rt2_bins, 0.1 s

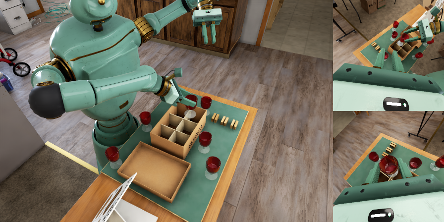R 521 56 207, 44 64 -63, 82 -58 -1, 49. L 466 266 346, 54 -54 -64, -71 -71 0, 20. Base. Camera 868 -468 759, -48 53 -70, 77 64 -4

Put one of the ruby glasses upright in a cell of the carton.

0 128 134 119 128 128 128 164 128 128 128 128 128 128 208 128 128 128
